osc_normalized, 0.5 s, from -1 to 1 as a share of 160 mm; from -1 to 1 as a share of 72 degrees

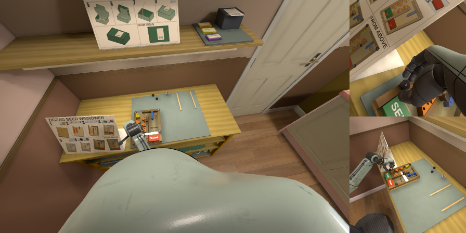R 550 144 79, 1 0 -100, 94 33 1, 33, tips 19 30 149, 30 82 150, 8 82 150, -13 48 80. Base. Head -20 57. Camera 96 -24 876, 52 -19 -84, -34 -94 0

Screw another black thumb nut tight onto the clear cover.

[-0.001, 0.001, -0.001, -0.001, 0.002, 0.009, 0.50, 0.001, 0.025, 0.000, 0.000, -0.012, 0.006, -0.003, -0.017, 0.002, 0.000, 0.000, 0.000, 0.000, 0.000, 0.000, 0.000, 0.000]
